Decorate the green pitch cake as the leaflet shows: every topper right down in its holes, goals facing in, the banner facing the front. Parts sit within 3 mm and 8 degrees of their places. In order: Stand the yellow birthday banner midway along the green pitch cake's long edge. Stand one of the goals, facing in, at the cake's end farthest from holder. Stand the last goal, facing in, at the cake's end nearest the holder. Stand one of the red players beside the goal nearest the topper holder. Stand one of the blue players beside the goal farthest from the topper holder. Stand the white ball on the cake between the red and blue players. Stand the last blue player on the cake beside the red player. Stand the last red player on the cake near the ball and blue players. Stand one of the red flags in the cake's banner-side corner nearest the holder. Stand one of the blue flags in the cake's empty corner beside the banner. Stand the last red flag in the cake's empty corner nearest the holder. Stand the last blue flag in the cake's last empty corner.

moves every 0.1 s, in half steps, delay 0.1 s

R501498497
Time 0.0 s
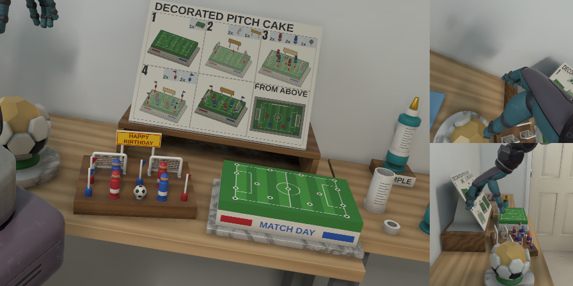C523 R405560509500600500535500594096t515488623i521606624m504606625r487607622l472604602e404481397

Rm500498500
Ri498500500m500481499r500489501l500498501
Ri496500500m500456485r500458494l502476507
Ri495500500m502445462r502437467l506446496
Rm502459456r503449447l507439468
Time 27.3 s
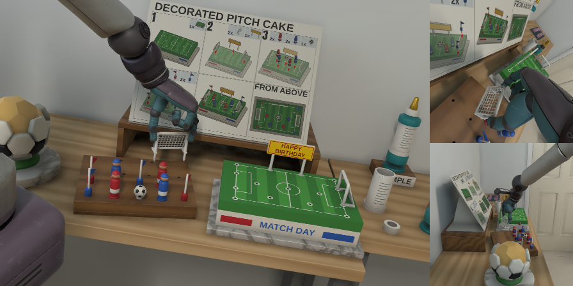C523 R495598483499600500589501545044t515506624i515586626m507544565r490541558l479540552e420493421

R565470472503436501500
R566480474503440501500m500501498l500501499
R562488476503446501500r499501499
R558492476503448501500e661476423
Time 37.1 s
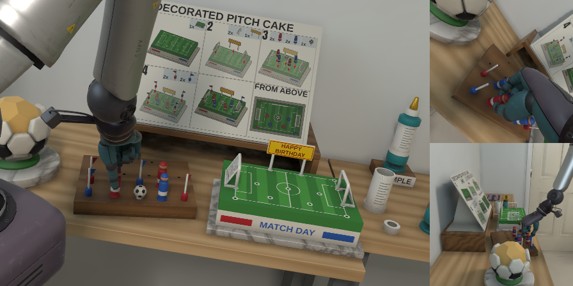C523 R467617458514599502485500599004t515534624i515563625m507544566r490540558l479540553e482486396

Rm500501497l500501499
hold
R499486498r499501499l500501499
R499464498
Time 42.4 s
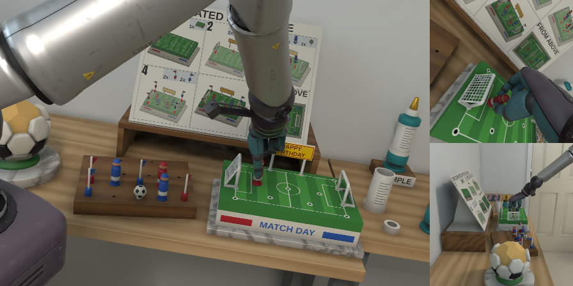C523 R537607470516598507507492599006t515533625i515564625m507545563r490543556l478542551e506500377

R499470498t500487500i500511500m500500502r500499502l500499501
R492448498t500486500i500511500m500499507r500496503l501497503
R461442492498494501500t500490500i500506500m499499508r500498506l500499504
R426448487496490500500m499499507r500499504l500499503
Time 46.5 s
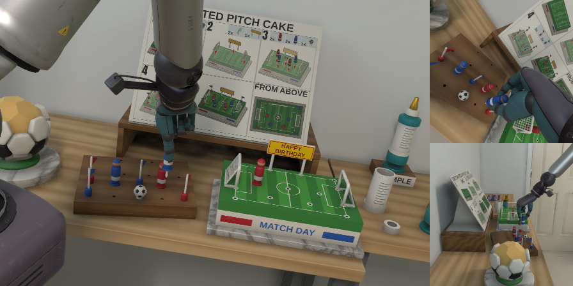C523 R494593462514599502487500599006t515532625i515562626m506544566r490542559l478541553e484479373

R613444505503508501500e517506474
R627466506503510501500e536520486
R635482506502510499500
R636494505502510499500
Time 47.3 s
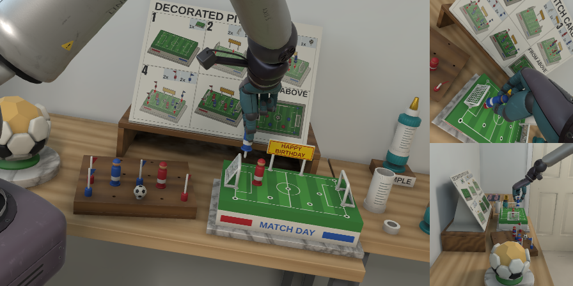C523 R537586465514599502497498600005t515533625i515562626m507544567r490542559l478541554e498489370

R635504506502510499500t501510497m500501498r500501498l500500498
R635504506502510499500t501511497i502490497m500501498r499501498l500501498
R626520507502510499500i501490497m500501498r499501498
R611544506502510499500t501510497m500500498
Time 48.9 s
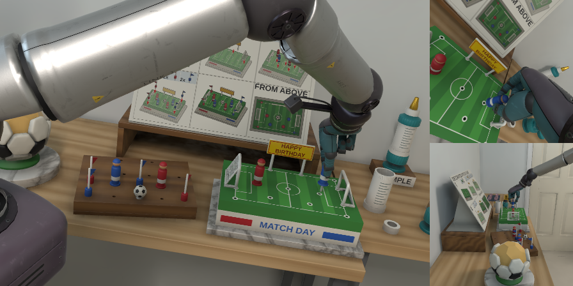C523 R571601468515599503507496600005t515532625i515562626m507544566r490542560l478541554e514512378

R497510502
R497512499
R497512499
R497514499
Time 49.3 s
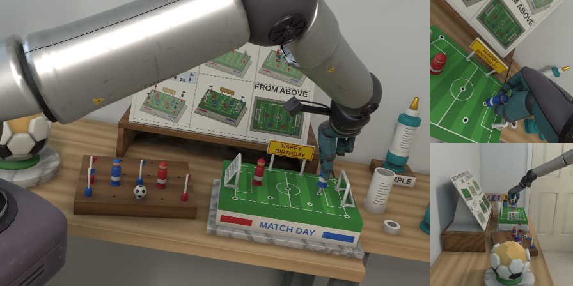C523 R571603468514599503507496600005t515532625i515562626m507544566r490542560l478541554e514514378

R497512499
R497512499
R497512499
R497514499
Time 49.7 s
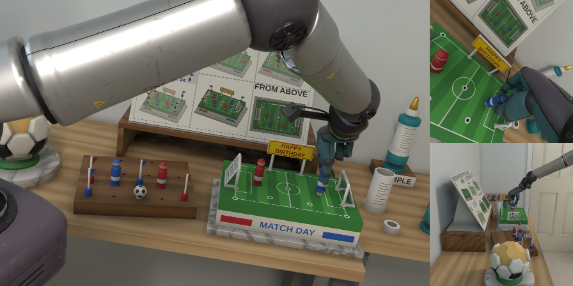C523 R571605468514599503507496600005t515532625i515562626m507544566r490542560l478541554e515515378

R499512498
R499508498
hold
hold
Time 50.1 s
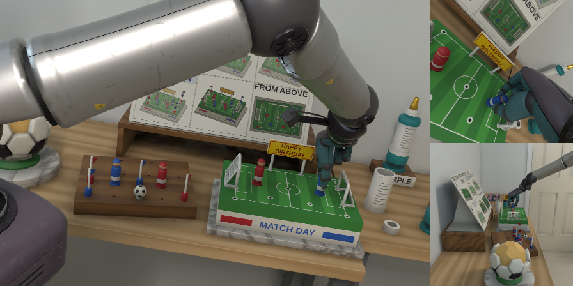C523 R571607468514599503507496600005t515532625i515562626m507544566r490542560l478541554e515516378

Rt500504499i500496499m500500501
R497496499t500501500i500499500
R497494499t500499500i500501500m500500499
R497488499t500497500i500503500m500500499
R497468499t500495500i500505500
R492448498t500484499i500515499m500500502r500499503l500499502
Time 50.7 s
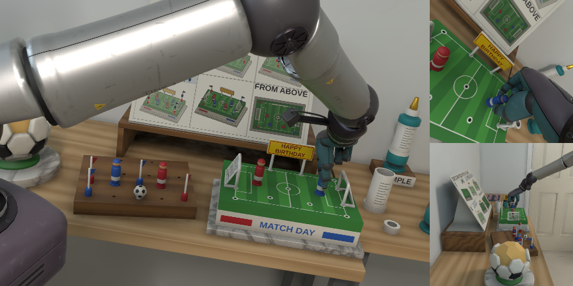C523 R571606468514599503507496600009t515530625i515564626m507544566r490542560l478541554e515515378

R460438495499498498500t500487500m500501504r500499504l500499504
R423442493500496496500i500508500m500499505r500499504
R387462491500492496500i500502500m499500506r500499503l501499503
R371480488500492496500r500500502l501500502
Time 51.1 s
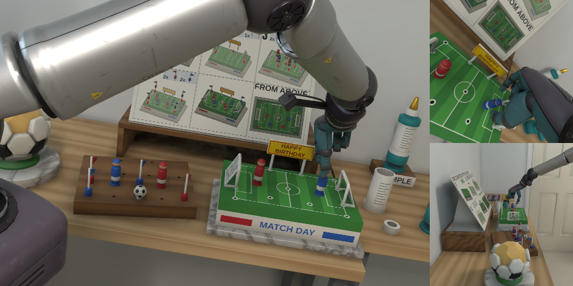C523 R564597468516599503505496600029t515517625i515578626m507543571r490541564l478540558e510504375

R364496487498492497500r500500502
R362502488498492497500m500500501l500500501
R361506489497490495500
R361506487497490495500
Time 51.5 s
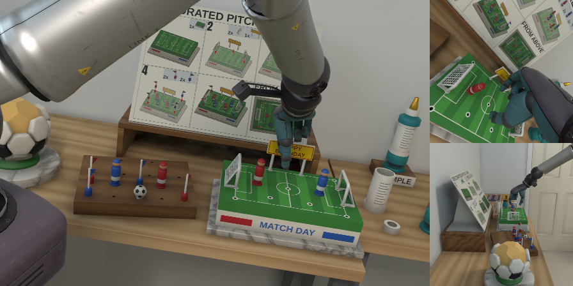C523 R542596466518598504500496600029t515516625i515577625m506543574r490541566l479539559e502493372

R361506487498490497500
R361506487498492497500
R362508488498492497500
R362510488497492495500
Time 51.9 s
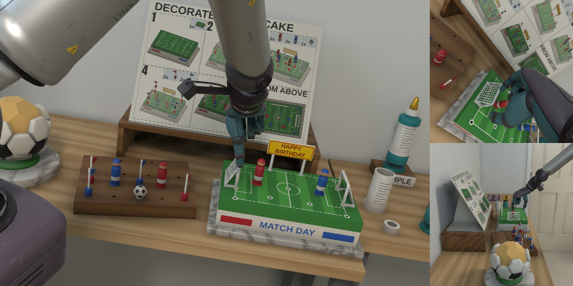C523 R520598463521598504495497600029t515516625i515577625m506543574r490541566l478539560e492485374

R364514487497490495500
R364518487498490497500
R366526486498492497500
R373532487500492496500
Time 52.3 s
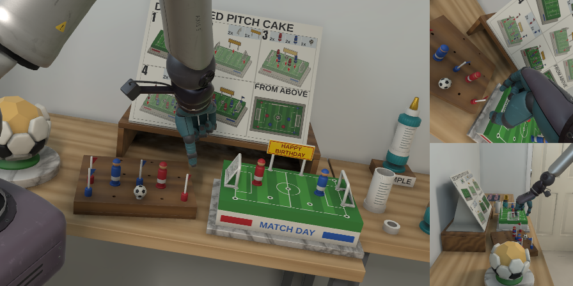C523 R497600461523597504490499599029t515516625i515577625m506543574r490541566l478539560e482479380

R397540489500494496500
R426544491498494497500
R460534495
hold
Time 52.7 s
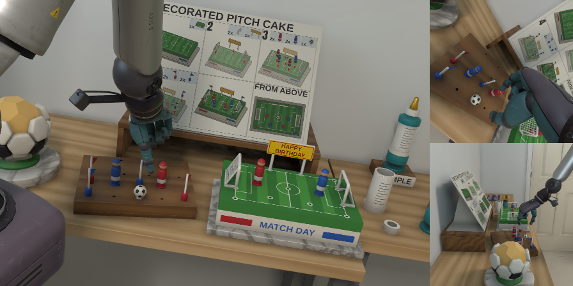C523 R480608460526597503486500599029t515516625i515577625m506543574r490541566l478539560e476479389

R496504498
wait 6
R500500500
hold
hold
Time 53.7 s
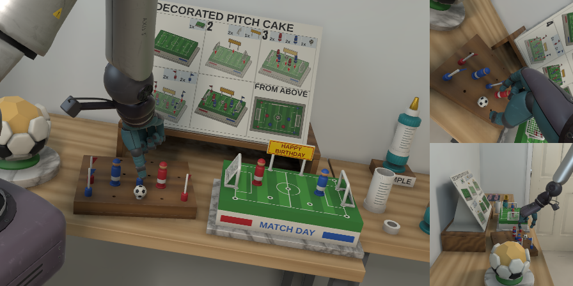C523 R479608460526597503486500599029t515516625i515577625m506543574r490541566l478539560e476480390

hold
R501498497
hold
R501518497t500506500i500495500
R499554498503500501500e547544531
R499576498t500506500i500495500e561564543
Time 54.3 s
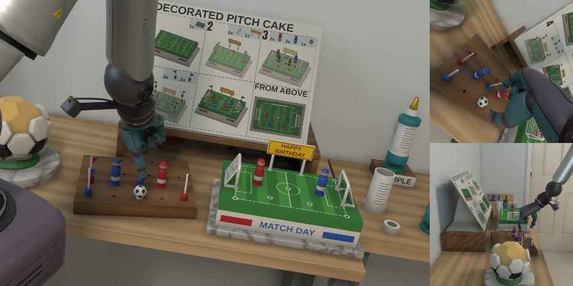C523 R479611460526597504485500599023t515520625i515574625m506543574r490541566l478539560e479482392

R500574500t500505500i500495500
R501548497t500505500i500495500
R498524497t500505500i500495500
Rt500505500i500495500
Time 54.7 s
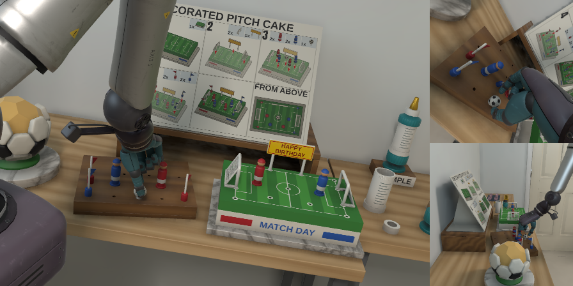C523 R479621460525597504486499599015t515526625i515569626m506543574r490541566l478539560e486490397

Rt500505500i500495500
Rt500505500i500495500
Rt500502499i500498499
Rt500506498i500494498m500500499r500500499l501500499
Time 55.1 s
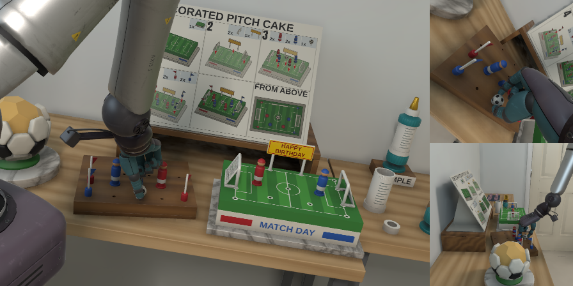C523 R479622460525597504486499599011t515529625i515566626m506543574r490541566l478539560e486490398

Rt501508498i501493498m500500497r500500497l501500497
Rt501508498
Rm500500497r500500497
Rm500500497r500500497l500500498
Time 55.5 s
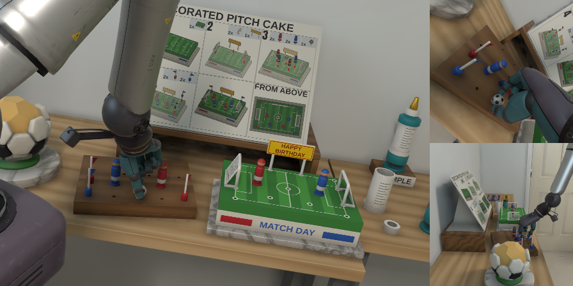C523 R479622460525597504486499599010t515529624i516565625m506543571r490540563l479539557e486490398

Rm500500497l500500498
R502496499i500493498m500500497r500500497l501501498
R502474499m500500497r500501497l501501498
R502446499
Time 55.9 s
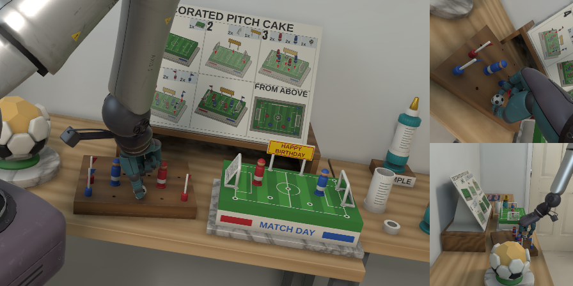C523 R479621460525597504486499599010t515529624i515565625m506544567r490541560l479540554e486490397

R509412500m500501497l500501498
R523394501500502500500
R558398504500506500500r500501499
R590414509501508502500
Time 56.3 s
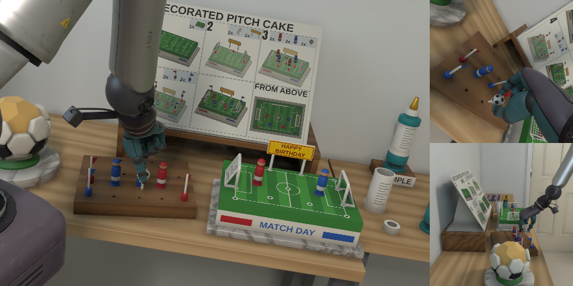C523 R482608460526597504486499599010t515529624i515565625m506545565r490541558l479541552e477479386

R616436510503510501500
R630448511503510501500
R635458511503510501500
R636462513502510499500
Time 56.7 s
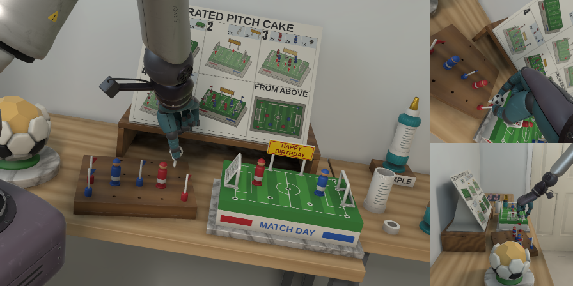C523 R500597462525597504492498600010t515529624i515565625m506545564r490542558l479541552e482479377

R636466513502512499500
R634468514502512499500
R636472513503512501500
R636476513503510501500
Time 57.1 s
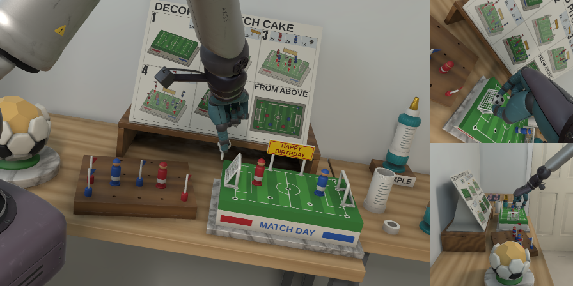C523 R523591465525597503498497600010t515529624i515565625m506545564r490542558l479541552e490483375

R638486512503510501500e551544508
R633500512502510499500e552550519
R614534511502510499500t499507498
R587566511502508499500
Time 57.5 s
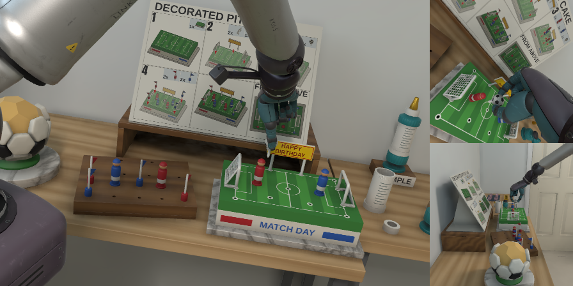C523 R548590468525597502505496600010t515529624i515565625m506545564r490542558l479541552e499492377

R550584504502506499500
R523580501
R506554499
hold
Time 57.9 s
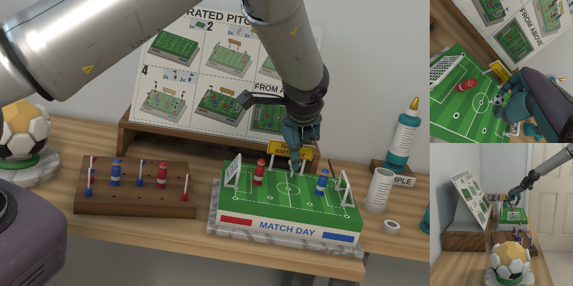C523 R555602469525597502507496600010t514529624i515565625m506545564r490542558l479541552e506501379

hold
hold
hold
R497498499
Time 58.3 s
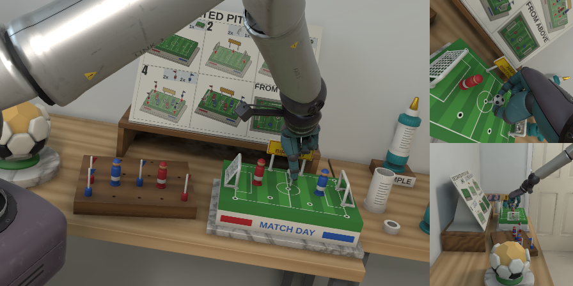C523 R555605469525597502507496600010t514529624i515565625m506545564r490542558l479541552e507502379

hold
R495498498
Rt501507498
hold
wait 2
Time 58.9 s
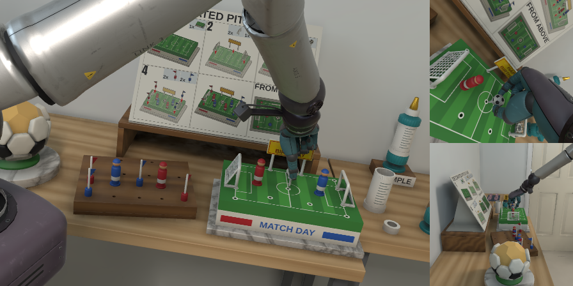C523 R555605469525597502507496600010t514529624i515565625m506545564r490542558l479541552e506502379

hold
R497502499503500498500
R497504499
R497510499
R497510499
R497514499
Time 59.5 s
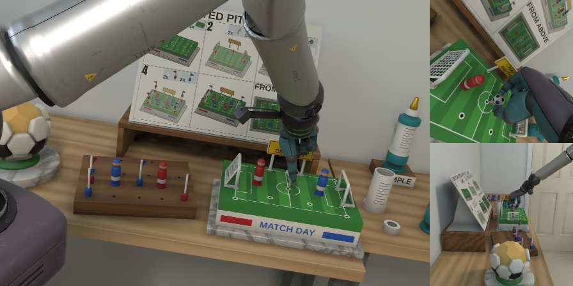C523 R555606469526597504507494600010t514529624i515565625m506545564r490542558l479541552e508503379

R497512499
R497514499
R497514499
R497514499
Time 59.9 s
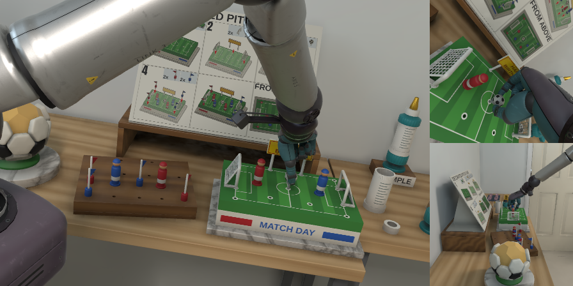C523 R554608469526597504507494600010t514529624i515565625m506545564r490542558l479541552e508504379

R497512499t502507499
R499512498
R499510498
hold
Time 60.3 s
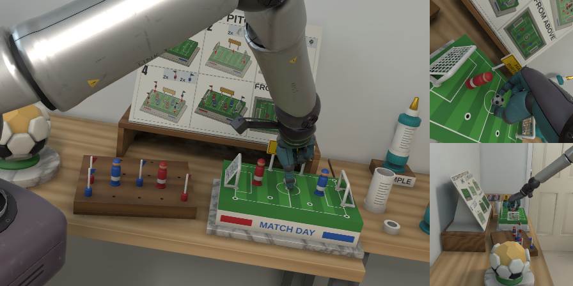C523 R554611469526597504507494600011t515529624i515565625m506545564r490542558l479541552e509506379

hold
hold
Rt500504499i500496499
R497498499t500499500i500499500
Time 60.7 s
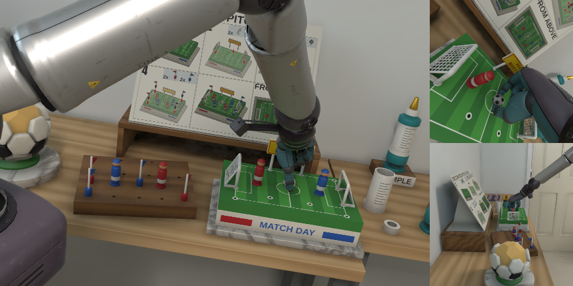C523 R554611469526597504507494600011t515529624i515565625m506545564r490542558l479541552e509506379

R497494499t500498500i500502500
R497488499t500496500i500504500
R496470498t500491500i500509500m500500502r500500502l500499502
R492448498i500507500m500499505r500499504
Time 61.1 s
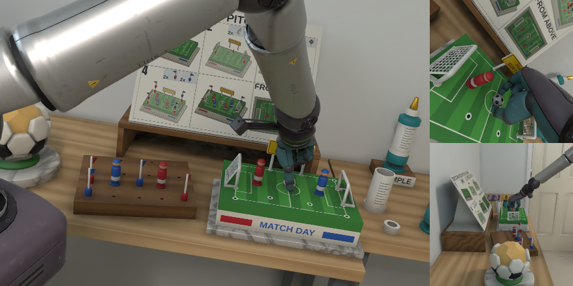C523 R554610469526597504507494600018t515524625i515570625m506545565r490542558l479541553e509505379

R465430499500496500500t500495500m500500506l500499505
R431428500499494503500m500500506r500500504l500499504
R400442502498492504500m500500505l500499504
R381462501497492506500r500500502
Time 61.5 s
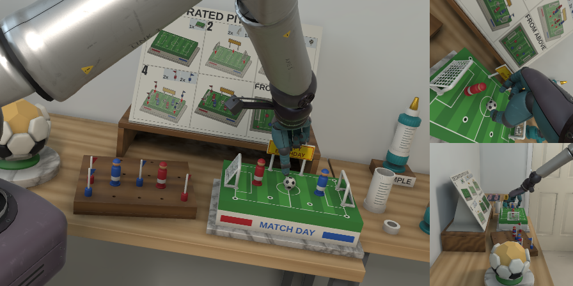C523 R543598469525597504504495600025t515519625i515574625m506544573r490541563l478539558e502495377

R370482502497492506500r500500502
R368496502497490506500m500500501l501500501
R366504503498490504500r500499501
R368510502498490504500r500499501
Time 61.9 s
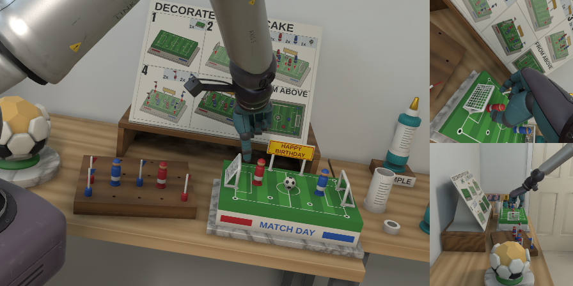C523 R521597470522598504499496600025t515519625i515574625m506544574r490541565l479539559e494487379

R366512503498492505500
R368512502497492506500
R368512502497492506500
R368512502496490505500
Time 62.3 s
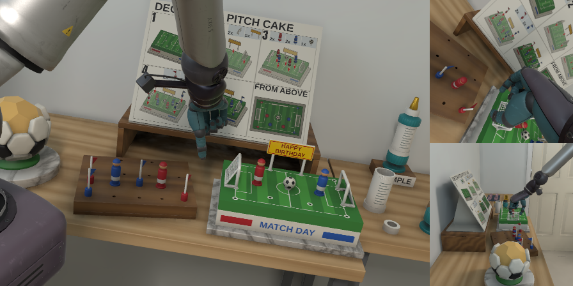C523 R499600470518598503494498600025t515519625i515574625m506544574r491540566l479539559e485483384

R368512502498490505500
R369514501498490505500
R369516501498490505500
R375522502498492504500
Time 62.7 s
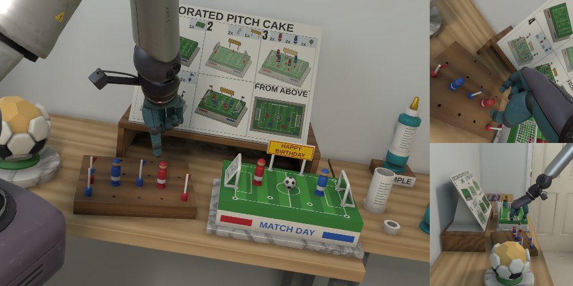C523 R480602470516599503489499599025t515519625i515574625m506544574r491540566l479539559e476479390

R400530502498494504500
R429538501498496504500
R462532498
hold
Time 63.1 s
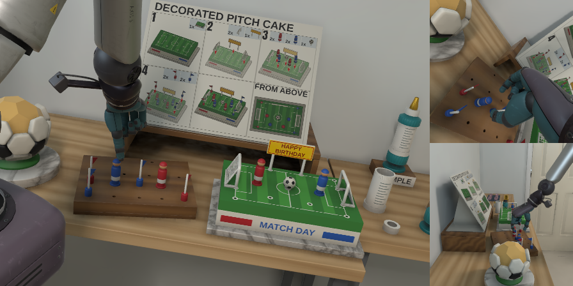C523 R466608470514599502486500599025t515519625i515574625m506544574r491540566l479539559e471480397

R496504498500498500500
hold
hold
hold
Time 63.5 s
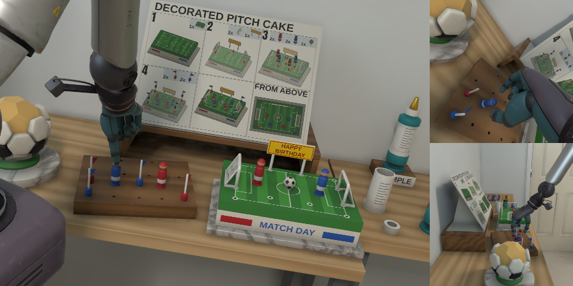C523 R465608470514599502485500599025t515519625i515574625m506544574r491540566l479539559e471481398

hold
hold
R503500498
hold
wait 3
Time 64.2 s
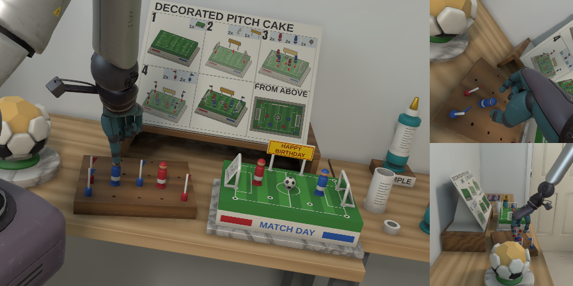C523 R465608470514599502485500599025t515519625i515574625m506544574r491540566l479539559e472481398

R499524498t500506500i500495500
R500546500502502499500e531536531
R500554500i500495500e536542535
R502544499t500505500i500495500e529534527
Rt500504500i500495500e515520514
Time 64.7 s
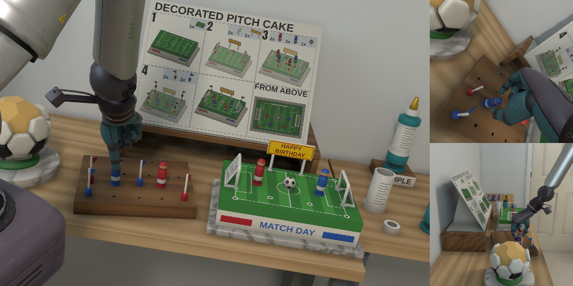C523 R465615471514599502486500599016t515525625i515569625m506544574r491540566l479539559e476487402

R500510496t500505500i500495500
Rt500505500i500495500
R499500498t500505500i500495500
Rt500505500i501495500
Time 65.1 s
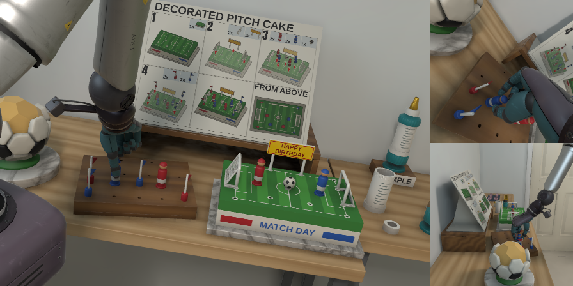C523 R465617470514599502486500599008t515531625i515563626m506544574r491540566l479539559e477488403

Rt500501500i500499500
Rt501505498i501495498m500500499l500500499
Rt501510497i501491497m500500497r500500497l500500498
Rt501511497i501490497l500500497
